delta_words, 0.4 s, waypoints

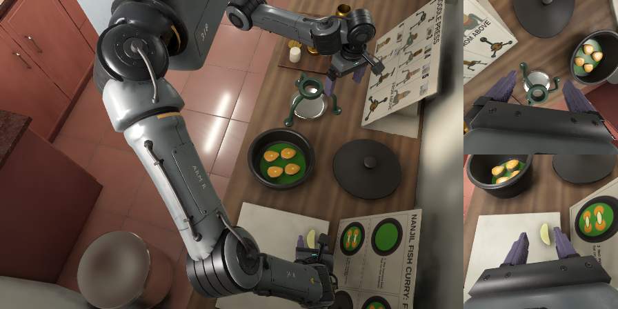R 119 1017 196, 8 75 65, 99 -1 -12, 52. L 245 878 642, -3 99 -11, -89 -8 -46, 94. Base. Camera 1120, -10 90 43, 99 11 0

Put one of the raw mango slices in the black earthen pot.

R right 2 down 11 near 2 tipaway 0 L left 1 tipaway 0 B500500500
